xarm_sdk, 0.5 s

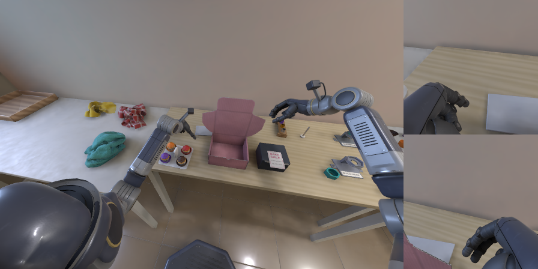R 664 -133 215, -8 57 -82, 99 13 0, 26, tips 15 26 124, 23 67 125, 6 67 125, -10 40 66, -21 39 59. L 618 253 61, 32 -42 -85, -76 -65 4, 64, tips 15 7 125, 15 -101 125, 7 -44 74, -10 -41 65, -22 -39 60. Base. Camera 112 25 579, 68 22 -70, 31 -95 0
right.set_servo_cartesian([664.2, -133.3, 214.9, -179.7, -35.0, 97.6])
right.set_gripper_position(227)
right.move_thumb(15.1, 26.2, 124.0)
right.move_index(23.3, 66.8, 125.2)
right.move_middle(6.0, 66.8, 124.9)
right.move_ring(-10.0, 39.9, 66.3)
right.move_little(-21.4, 39.1, 59.2)
left.set_servo_cartesian([618.1, 253.4, 60.6, 177.6, -31.8, -47.9])
left.set_gripper_position(569)
left.move_thumb(15.0, 7.0, 124.6)
left.move_index(15.3, -100.8, 125.3)
left.move_middle(6.5, -43.8, 74.0)
left.move_ring(-10.3, -41.0, 65.0)
left.move_little(-21.7, -38.7, 59.6)
base.move(0.0, 0.0, 0.0)

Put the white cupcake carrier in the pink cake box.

right.set_servo_cartesian([664.2, -133.2, 214.9, -179.6, -35.0, 97.5])
right.set_gripper_position(229)
right.move_thumb(15.3, 26.1, 124.0)
right.move_index(23.3, 67.1, 125.2)
right.move_middle(6.0, 66.2, 124.9)
right.move_ring(-10.3, 40.2, 66.3)
right.move_little(-20.9, 39.1, 59.8)
left.set_servo_cartesian([557.3, 264.2, 77.2, 177.1, -27.6, -27.1])
left.set_gripper_position(567)
left.move_thumb(15.1, 6.4, 124.7)
left.move_index(15.4, -100.7, 125.5)
left.move_middle(6.5, -43.8, 74.2)
left.move_ring(-10.3, -40.0, 65.9)
left.move_little(-21.4, -38.8, 59.6)
